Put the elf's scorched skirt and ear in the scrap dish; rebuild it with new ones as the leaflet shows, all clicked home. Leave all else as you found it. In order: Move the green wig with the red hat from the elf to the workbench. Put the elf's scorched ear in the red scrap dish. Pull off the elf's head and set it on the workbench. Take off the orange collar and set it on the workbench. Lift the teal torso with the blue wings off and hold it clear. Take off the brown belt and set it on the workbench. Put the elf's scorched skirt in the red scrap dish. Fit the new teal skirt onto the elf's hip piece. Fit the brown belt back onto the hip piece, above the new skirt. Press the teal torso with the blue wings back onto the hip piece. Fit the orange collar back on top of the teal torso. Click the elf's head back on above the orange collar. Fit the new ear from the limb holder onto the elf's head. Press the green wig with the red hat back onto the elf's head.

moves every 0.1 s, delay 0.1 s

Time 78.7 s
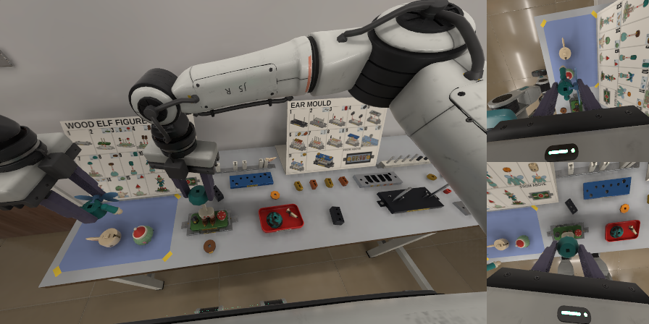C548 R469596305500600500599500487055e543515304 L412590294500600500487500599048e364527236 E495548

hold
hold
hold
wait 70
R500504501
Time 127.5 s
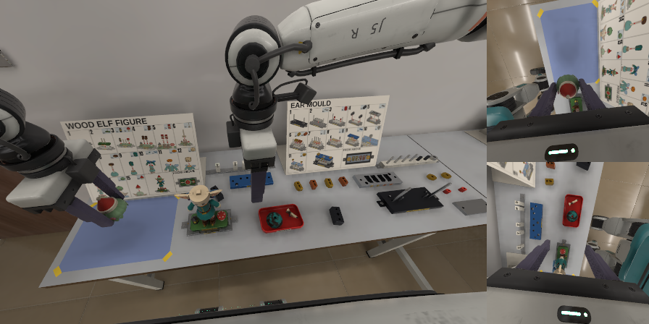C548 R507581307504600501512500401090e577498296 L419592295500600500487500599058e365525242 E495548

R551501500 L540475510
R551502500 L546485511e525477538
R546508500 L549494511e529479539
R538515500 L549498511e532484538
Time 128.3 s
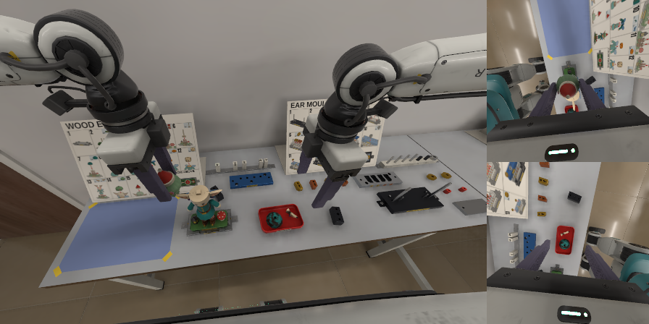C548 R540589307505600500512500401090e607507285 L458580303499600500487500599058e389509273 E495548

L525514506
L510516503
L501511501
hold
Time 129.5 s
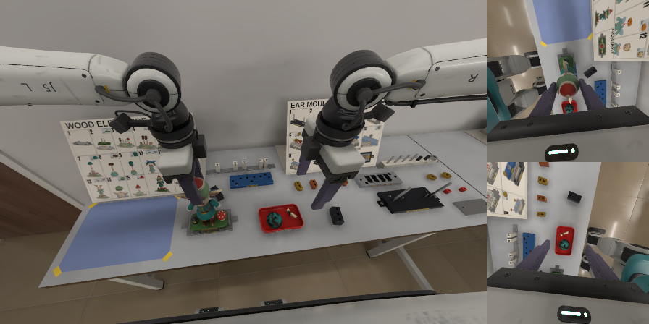C548 R540590307505600500512500401090e607507285 L469590306500600500487500599058e399513282 E495548

hold
L500501500
hold
hold
L500503500
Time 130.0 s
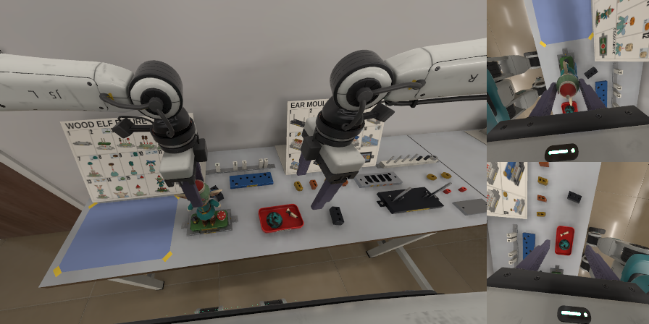C548 R540590307505600500512500401090e607507285 L469592306500600500487500599058e399514283 E495548

L500505500
L500507500
L500509500
L500510500
hold
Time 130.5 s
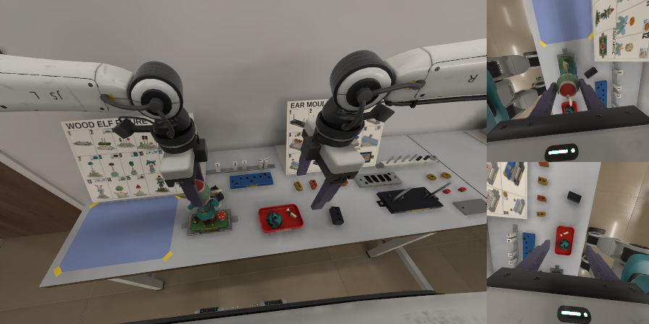C548 R540590307505600501512500401090e607507285 L469593306500600501487499599058e399514283 E495548

hold
L501505500
L501502500
L501499500
L501498500
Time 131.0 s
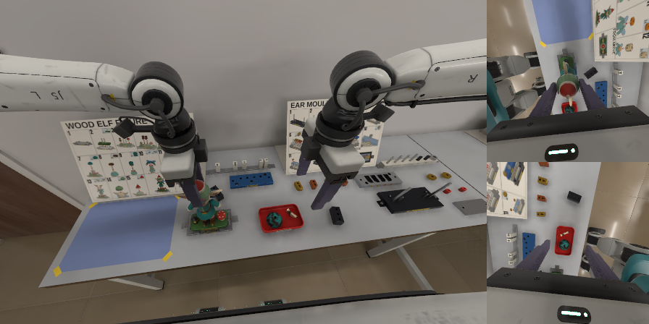C548 R540590307505600500512500401090e607507285 L469593306500600500487500599058e399514283 E495548

hold
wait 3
L501499500500500500510
L501500500500500500508
hold
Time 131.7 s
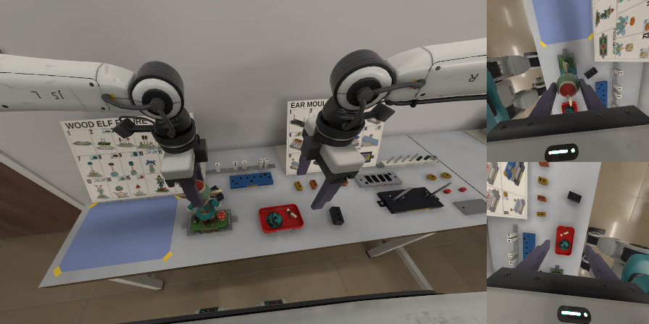C548 R540590307505600500512500401090e607507285 L469593306500600500487500599060e399514283 E495548

hold
L499500500
hold
hold
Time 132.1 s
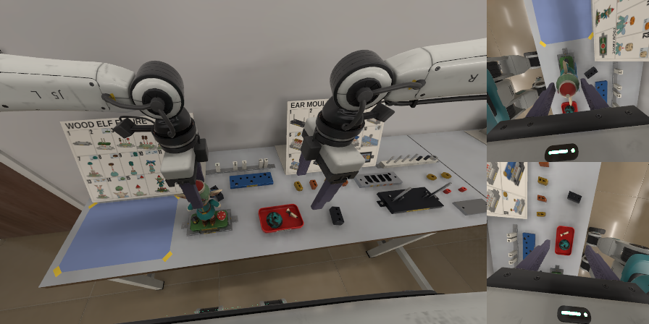C548 R540590307505600500512500401090e607507285 L469592306500600500487500599066e399514283 E495548

hold
L500493500
L500485500e499490496
L500477500e500486495
L500472500
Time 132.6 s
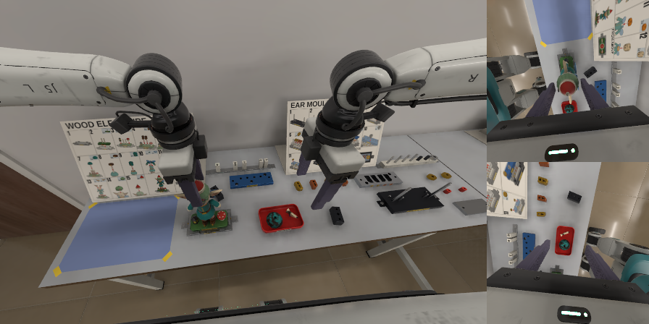C548 R540590307505600500512500401090e607507285 L469589306500600500487500599066e399512282 E495548

L500467500
L500464500
L500460500
L497459498500500500520
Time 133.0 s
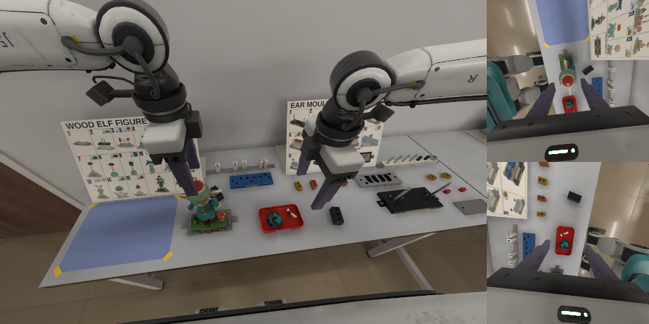C548 R540590307505600500512500401090e607507285 L469575306500600500487500599066e399506280 E495548

L487467490
L476478482500500500524
L471489478e474498476
L471497478e474501476
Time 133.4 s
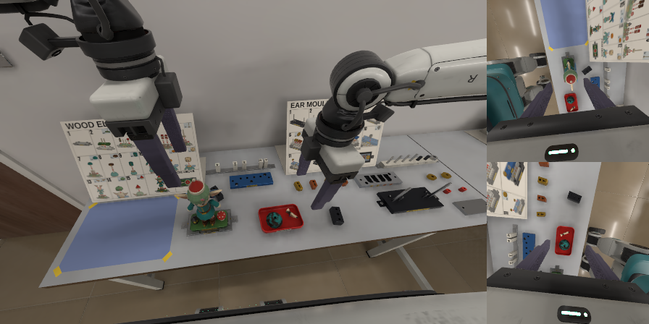C548 R540590307505600500512500401090e607507285 L464561302500600501487499599090e394502274 E495548

L477500482
L484500488
L492500494
hold
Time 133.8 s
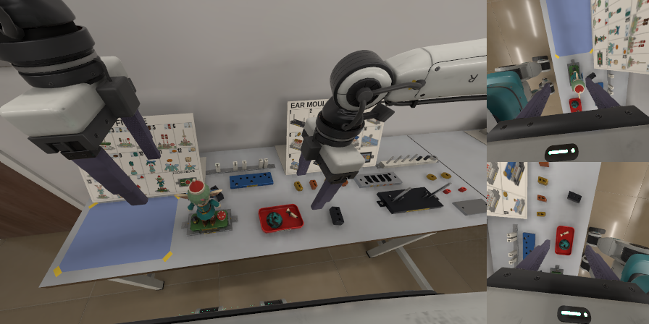C548 R540590307505600500512500401090e607507285 L454560294501600501487499599090e385503265 E495548

hold
hold
hold
hold
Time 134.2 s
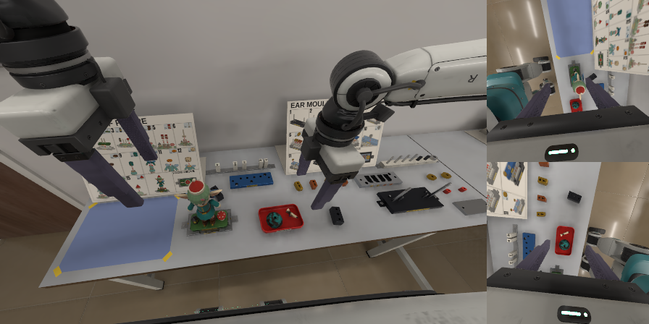C548 R540590307505600500512500401090e607507285 L453560294500600501488499599090e384503265 E495548

hold
hold
hold
hold
